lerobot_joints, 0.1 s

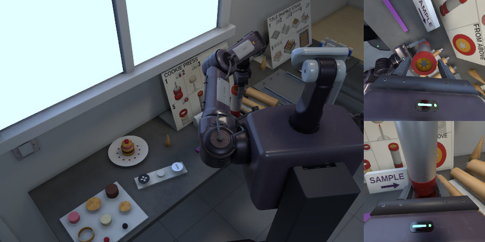R joints 48 28 -99 82 37 -23 -120, 613 9 42, 88 43 -21, 44 -90 0, 55. L joints 107 -8 -124 47 -74 36 53, 609 7 186, 0 0 -100, 100 -3 0, 72. Torso joints 780. Base. Camera -514 390 1136, 71 -8 -70, -11 -99 -1
{"right_j1.pos": 47.6, "right_j2.pos": 28.2, "right_j3.pos": -99.3, "right_j4.pos": 82.2, "right_j5.pos": 37.3, "right_j6.pos": -23.1, "right_j7.pos": -120.0, "right_grip.pos": 50, "left_j1.pos": 107.0, "left_j2.pos": -7.5, "left_j3.pos": -123.8, "left_j4.pos": 46.8, "left_j5.pos": -74.3, "left_j6.pos": 36.4, "left_j7.pos": 52.8, "left_grip.pos": 65, "t1.pos": 780.2, "forward.pos": 0.0, "left.pos": 0.0, "turn_left.pos": 0.0}

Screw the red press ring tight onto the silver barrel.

{"right_j1.pos": 47.7, "right_j2.pos": 28.3, "right_j3.pos": -99.3, "right_j4.pos": 82.4, "right_j5.pos": 37.3, "right_j6.pos": -23.2, "right_j7.pos": -120.2, "right_grip.pos": 39, "left_j1.pos": 106.8, "left_j2.pos": -7.9, "left_j3.pos": -123.7, "left_j4.pos": 45.9, "left_j5.pos": -75.0, "left_j6.pos": 36.4, "left_j7.pos": 77.6, "left_grip.pos": 65, "t1.pos": 779.9, "forward.pos": 0.0, "left.pos": 0.0, "turn_left.pos": 0.0}
